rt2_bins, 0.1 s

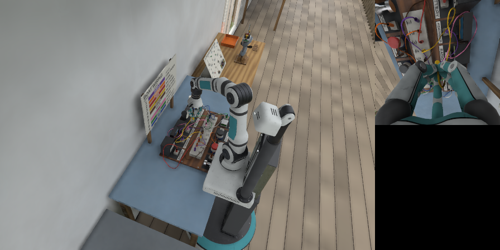R 394 -242 1038, -3 15 -99, 48 -87 -14, 1, tips 0 -7 144, 9 -2 145, 6 7 145, -5 7 145, -8 -2 145. Base. Camera 70 810 2196, 21 -62 -76, -93 -37 4

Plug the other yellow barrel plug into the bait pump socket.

0 124 124 127 128 128 128 198 128 128 128 128 128 128 128 128 128 128 128 128 128 128 128 128 128 128
